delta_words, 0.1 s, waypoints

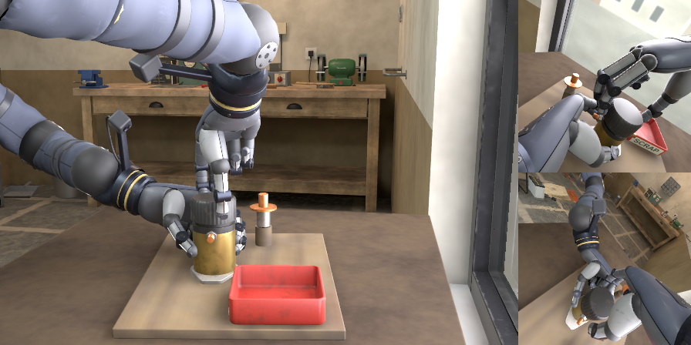R -56 187 741, 0 100 -1, -25 1 97, 67, tips 15 6 124, 24 88 125, 6 88 125, -10 40 66, -22 39 58. L -58 247 747, 42 44 -79, -88 0 -47, 44, tips 15 -14 124, 25 -72 125, 6 -73 126, -10 -43 56, -22 -42 51. Base. Camera 294, 0 20 98, 100 1 0

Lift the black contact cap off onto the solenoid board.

R left 1 tipaway 1 cw 21 open 1t500500500i500501501m500500501r500500501l500500500 L away 1 tipaway 0 close 14t502467492i497517495m500518494r500501500l501500500 B500500500
